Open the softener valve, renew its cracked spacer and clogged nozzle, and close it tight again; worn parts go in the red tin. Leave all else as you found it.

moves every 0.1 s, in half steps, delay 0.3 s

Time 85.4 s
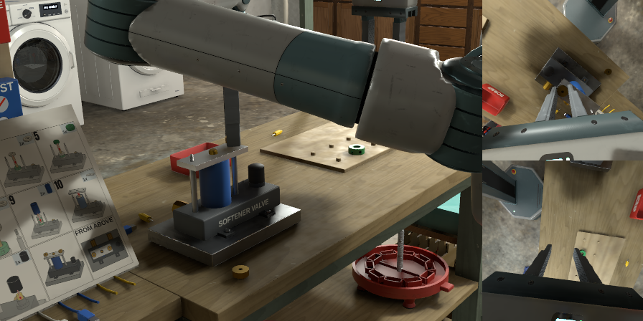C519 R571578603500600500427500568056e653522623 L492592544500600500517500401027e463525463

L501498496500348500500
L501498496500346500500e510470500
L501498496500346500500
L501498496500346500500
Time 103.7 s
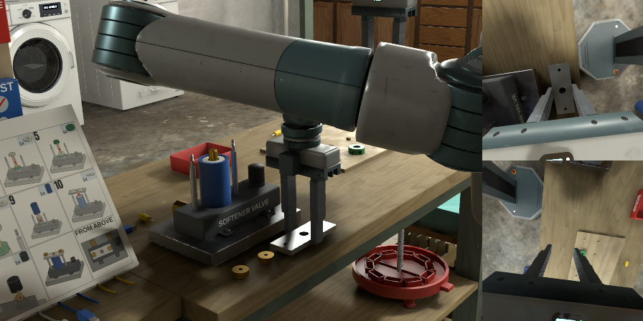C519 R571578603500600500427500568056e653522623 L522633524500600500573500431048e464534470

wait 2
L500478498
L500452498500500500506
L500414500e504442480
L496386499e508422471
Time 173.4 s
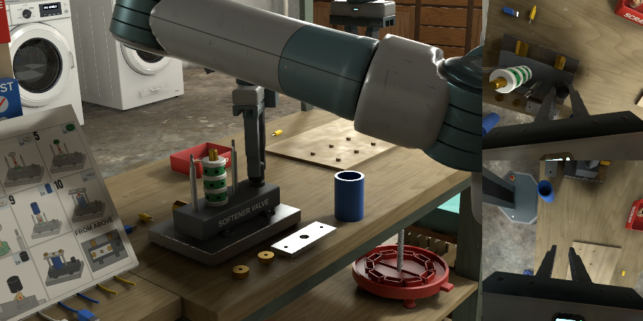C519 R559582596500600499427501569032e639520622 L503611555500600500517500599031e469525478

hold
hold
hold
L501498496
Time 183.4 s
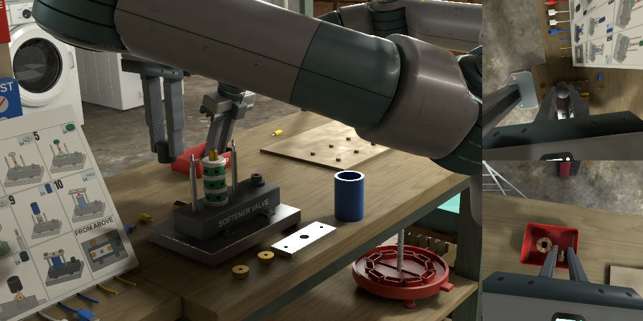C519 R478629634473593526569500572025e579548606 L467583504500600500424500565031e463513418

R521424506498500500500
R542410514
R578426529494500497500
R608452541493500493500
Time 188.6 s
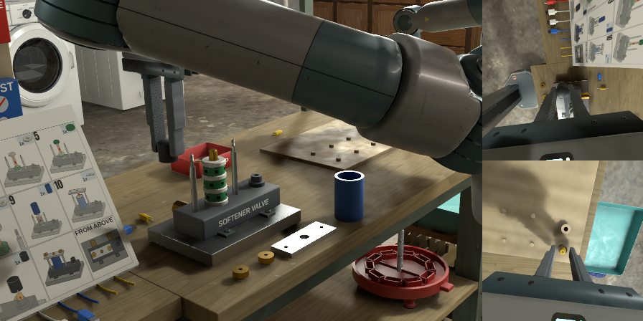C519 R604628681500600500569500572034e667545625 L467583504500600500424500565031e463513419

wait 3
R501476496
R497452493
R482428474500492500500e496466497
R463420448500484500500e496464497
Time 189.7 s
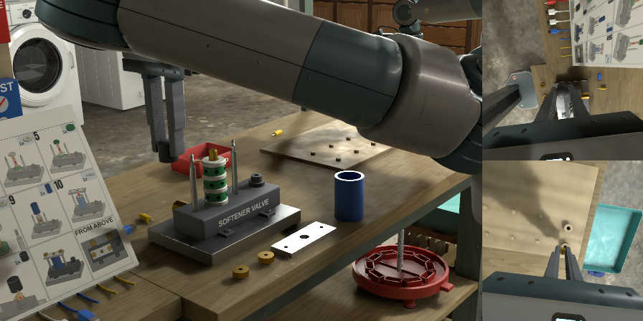C519 R602619679499600500567500574013e667541624 L467583504500600500424500565031e463513419

R405476376498458500500
R406478374498456500500e444478506
R406478374498456500500e438474505
R406478374498456502500
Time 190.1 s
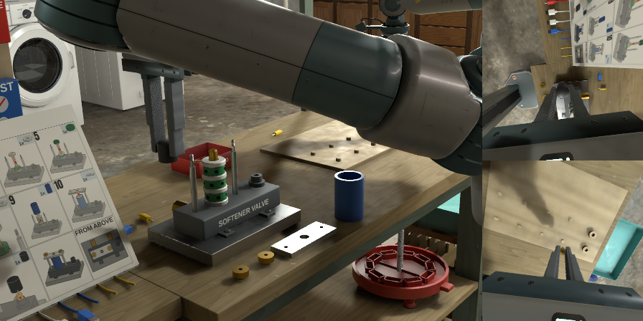C519 R589613663500600501551499586013e665538624 L467583504500600500424500565031e463513419

R406476374498458502500
R406478374500458502500
R405478376500458500500
R405478376500456500500e401474496
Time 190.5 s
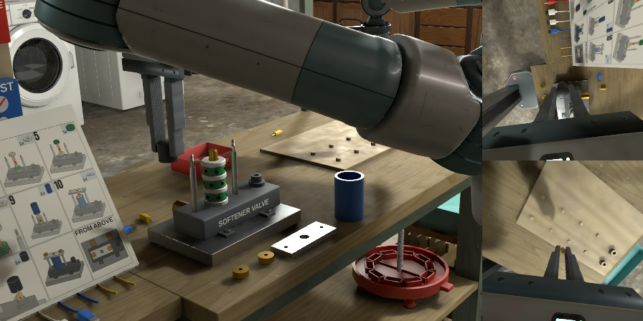C519 R574609644501600500529499596013e657534625 L467583504500600500424500565031e463513419

R405478376498456500500e396472490
R405478376498456500500
R406478374498458502500
R405478376500458502500
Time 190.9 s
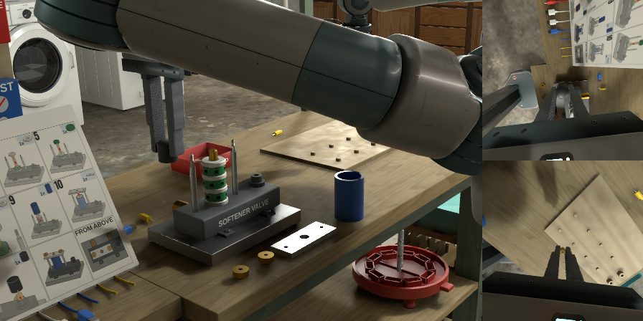C519 R559606625500600501507499600013e644531625 L467583504500600500424500565031e463513419

R407478377500458502500
R407478377500456500500e378480465
R407478377500456500500e378482459
R405478376500456500500e375480450
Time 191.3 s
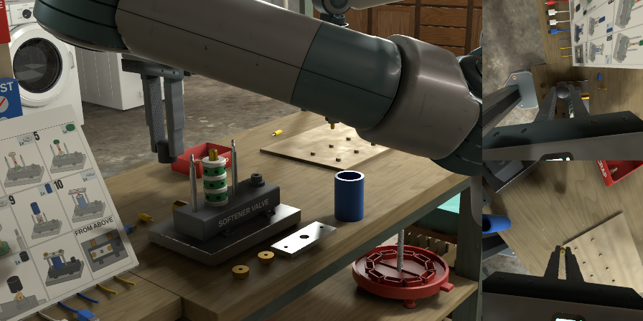C519 R544603607500600500484500599013e627527623 L467583504500600500424500565031e463513419

R405478376498458502500
R407478377498458502500
R407478377498458502500
R409480377500456502500
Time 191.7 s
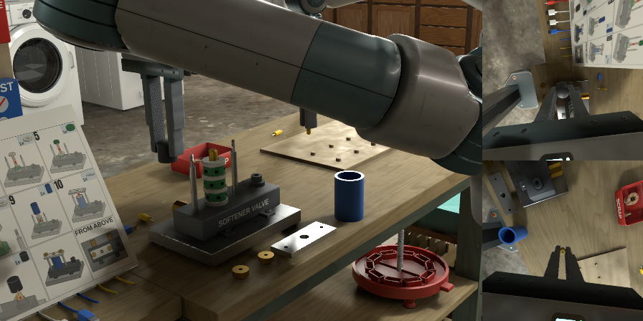C519 R529600588501600501461500592013e608523617 L467583504500600500424500565031e463513419

R411492381500458502500
R419508391500462502500
R442528420500472502500e421520444
R467542451
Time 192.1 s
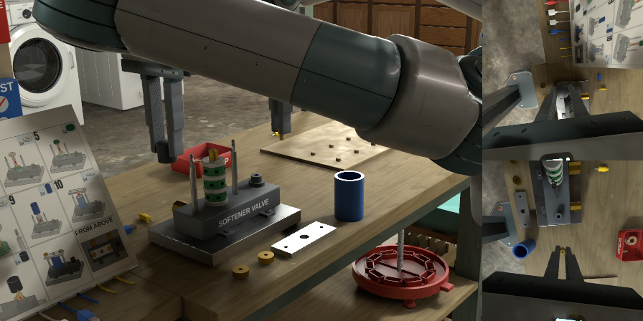C519 R513597569501600500441500581013e589522607 L467583504500600500424500565031e463513419

R488536479500492502500
hold
R502508498
hold
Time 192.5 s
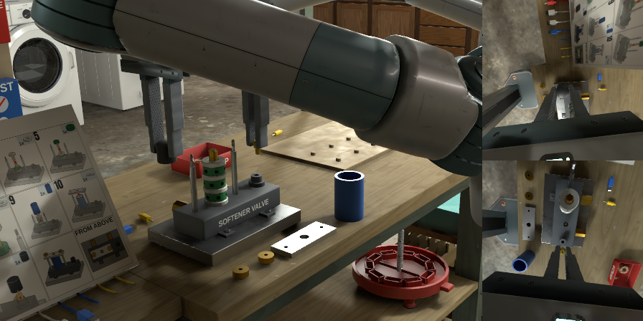C519 R502600555500600500428500569013e576524598 L467583504500600500424500565031e463513419

hold
hold
R502498500
hold
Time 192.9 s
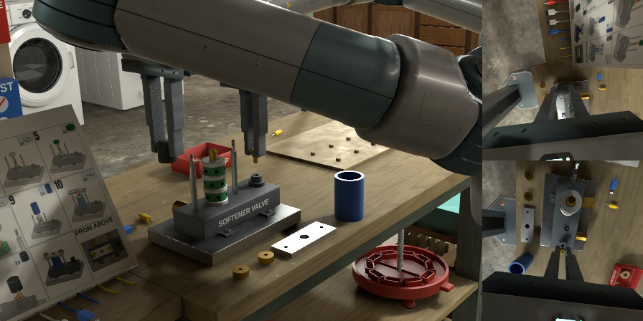C519 R502603554500600500427500568013e575525598 L467583504500600500424500565031e463513419

hold
hold
hold
R504498501
R506498503
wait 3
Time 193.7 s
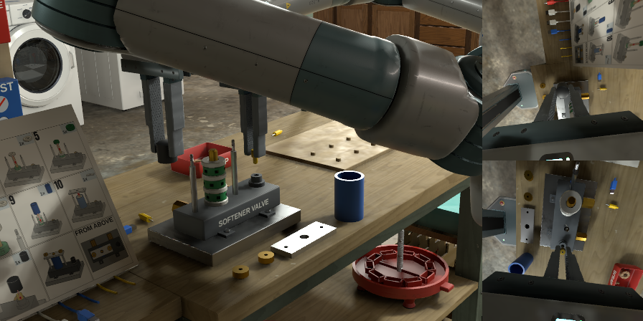C519 R502603554500600500427500568013e574526598 L467583504500600500424500565031e463513419

hold
R504512501
R504524501
R504534501
R504532501500500500500
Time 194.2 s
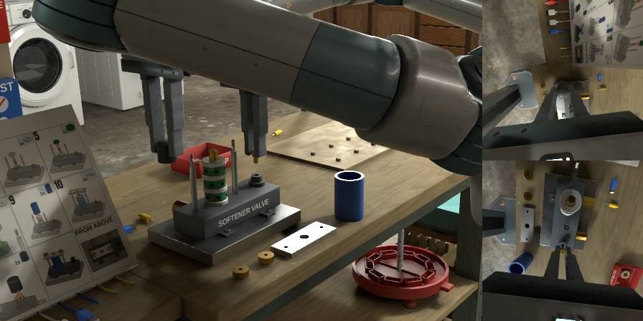C519 R502603554500600500427500569013e575526598 L467583504500600500424500565031e463513419

R502526498
R502518498
R502510498
R504506501
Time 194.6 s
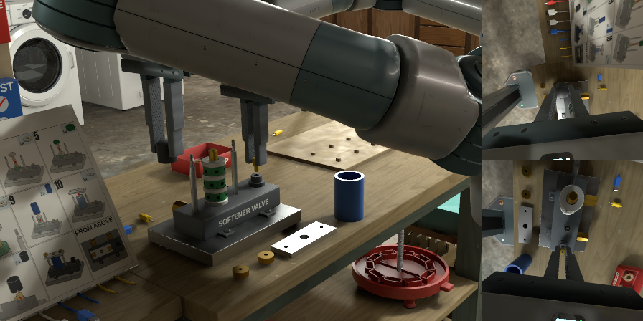C519 R502608555500600500427500569013e574528599 L467583504500600500424500565031e463513419

hold
hold
R504498501
hold
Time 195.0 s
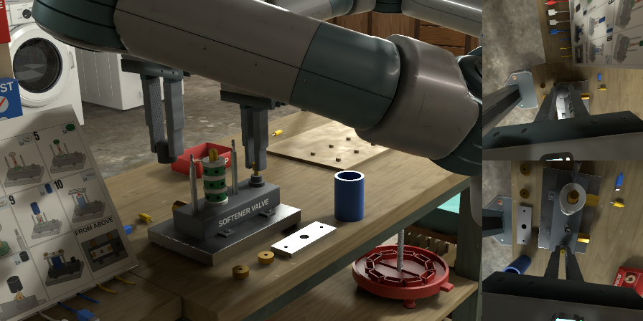C519 R502610554500600500427500568013e574529599 L467583504500600500424500565031e463513419

hold
R504504501
R504510501
R504516501
R504516501
R504512501
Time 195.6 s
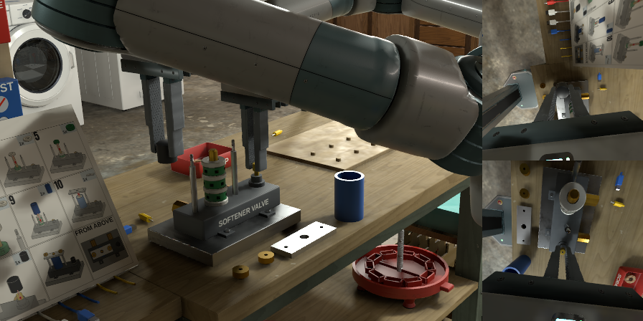C519 R502610554500600500427500568013e574530599 L467583504500600500424500565031e463513419

R504506501500500500517
hold
hold
hold
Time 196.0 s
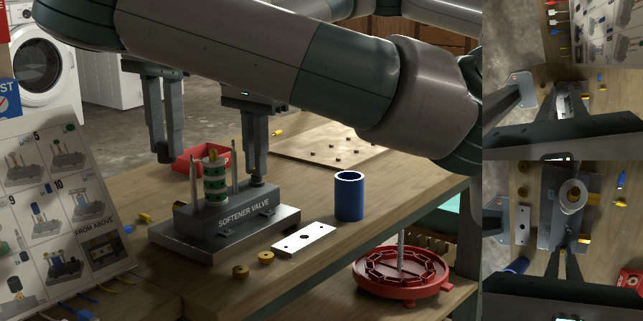C519 R502612554500600500427500569013e574531599 L467583504500600500424500565031e463513419

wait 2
R502476498
R502452498
R502414500
R504386501
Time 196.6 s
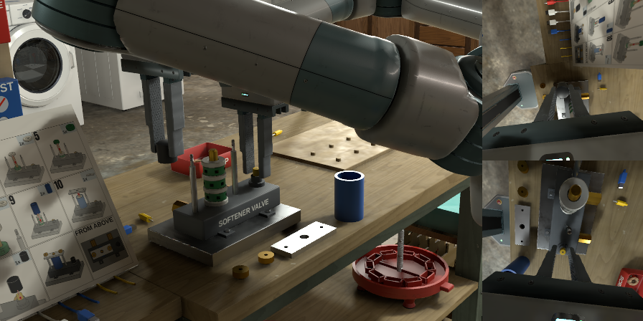C519 R502613555500600500427500569030e574531599 L467583504500600500424500565031e463513419

R506364501
R513358505e521424488
R542382526
R572414548 L506498503
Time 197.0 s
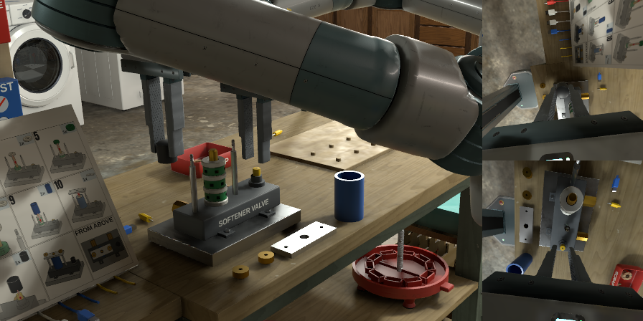C519 R502603555500600500427500569030e575526598 L467583504500600500424500565031e463513419

R603448570 L515494517
R619470582 L531488540
R626480585500500498500 L550486570500504500500
R626486585500500498540e622500564 L569486597500506500500
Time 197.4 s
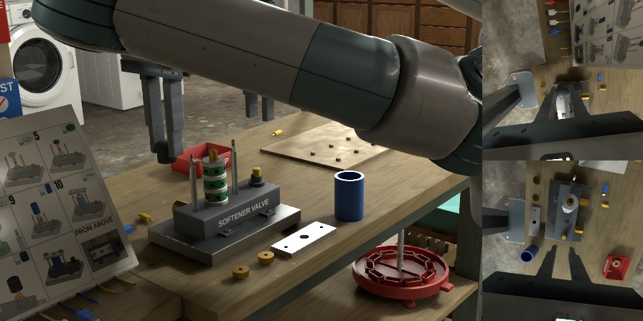C519 R506584557500600500427500568030e581515599 L467583504500600500424500565031e463513419

R626486585500500498540e627502559 L580490613500508500500
R626488585500500498540e630506553 L587494622502510500500
R628488585500500498530e633512548 L590496625502512500500
R628488585e637518542 L592498627502512500500
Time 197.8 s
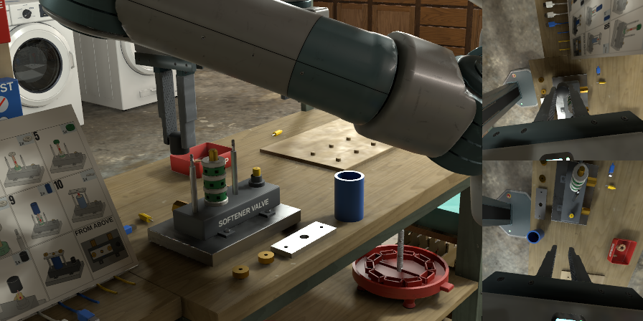C519 R524580570499600500427500568030e600514610 L473582512500600499425501566031e464510428

R626486585e638522536 L592498627502512500500
R624486585e637522528 L588504625502512500500
R625486583 L580528613502512500500
R617490579 L570558595502512500500
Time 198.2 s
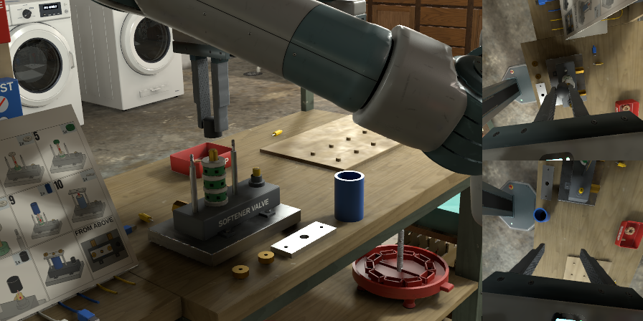C519 R544578583500600500427500568090e622515618 L486581531500600499429500571031e467506449

R596500563 L549592566502510500500
R567510543 L529614538502510500500
R539512522 L512610514
L504590503502504498500
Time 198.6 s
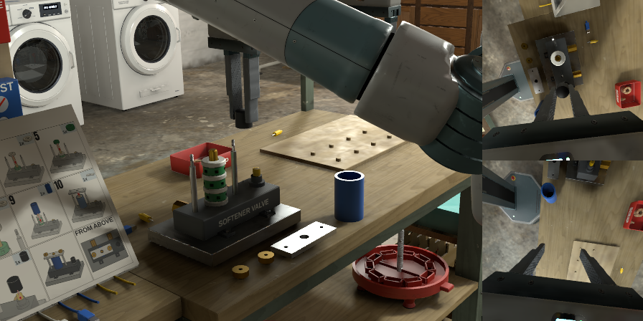C519 R563576597499600500427500568090e644519622 L499584550500600499434500575031e473506469

L500554498
hold
hold
L502502498
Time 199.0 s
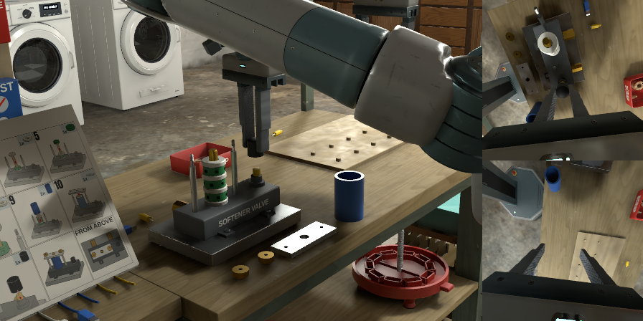C519 R572578602500600500427500568090e653523623 L503601555500600500437500578031e473515477

hold
hold
hold
L501498496
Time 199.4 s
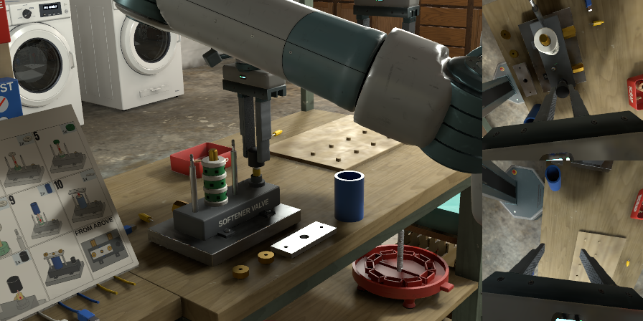C519 R572578602500600500427500568090e653523623 L503604555500600500437500578031e472517477

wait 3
L499498496
R497498495 L497498495
R497498493 L497498493
hold
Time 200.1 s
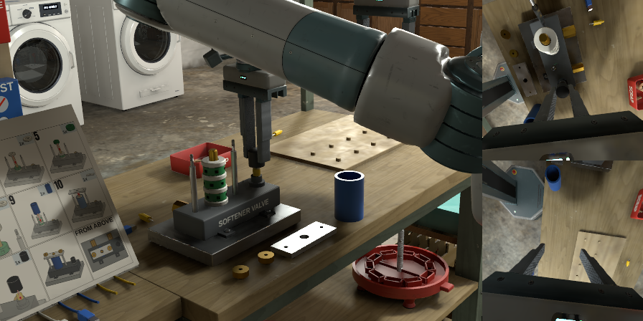C519 R572578602500600500427500568090e653523623 L503605555500600500437500578031e472517477

hold
hold
hold
L500510498
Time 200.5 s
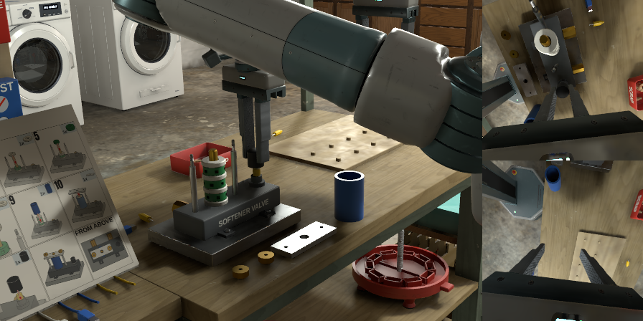C519 R572578602500600500427500568090e653523623 L502605554500600500437500578031e472517477

L500520500
L500528500
L500526498
L500522498e502508511
L501516496e502506509
hold
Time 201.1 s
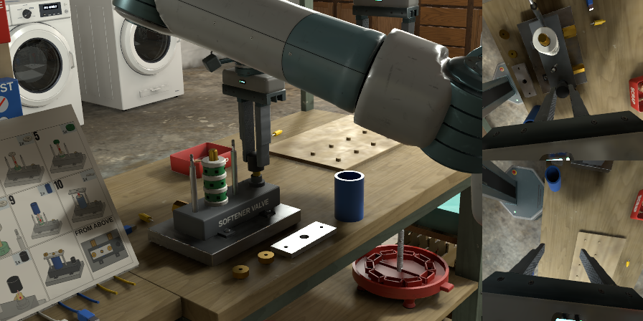C519 R572578602500600500427500568090e653523623 L502607555500600500437500578031e472518478

L501504496
hold
hold
hold
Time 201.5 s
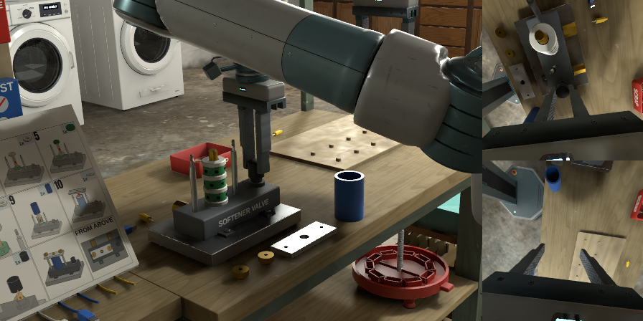C519 R572578602500600500427500568090e653523623 L502610555500600500437500578031e472519478

L500502498
L500506498500502500500
L500508498500516500500
L500506498500538500500
L500504498500574500500
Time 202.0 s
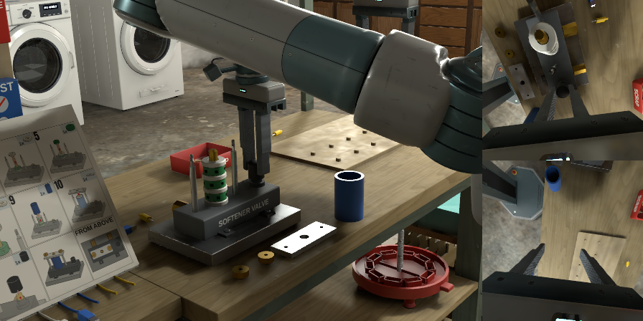C519 R572578602500600500427500568090e653523623 L502611555500600500437500578031e472519478

L500504498500610500500
L500504498500636500500
L500504498500648500500
L500504498502652500500e490528498
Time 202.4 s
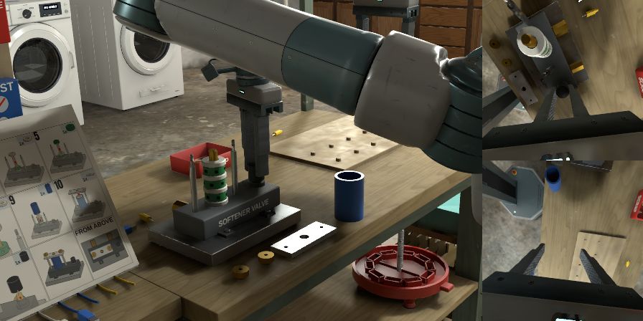C519 R572578602500600500427500568090e653523623 L503611555500600500457500590031e471521479

L500504498502654500500
L500504498502656500500
R500498498 L500504498502656500500
L500504500502656500500
